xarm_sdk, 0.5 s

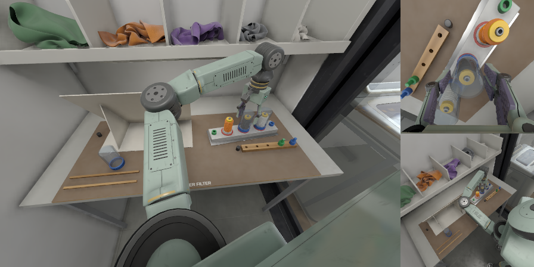R 567 -418 918, 0 0 -100, 95 31 0, 64. Base. Head -24 47. Camera 229 -32 1307, 62 -28 -73, -41 -91 0
arm.set_servo_cartesian([566.7, -417.8, 918.0, -180.0, 0.0, 107.9])
arm.set_gripper_position(456)
base.move(0.0, 0.0, 0.0)
head.move(-24.1, 47.0)

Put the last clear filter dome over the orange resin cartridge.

arm.set_servo_cartesian([566.8, -417.9, 932.0, -180.0, 0.0, 107.5])
base.move(-0.2, -0.1, 0.0)
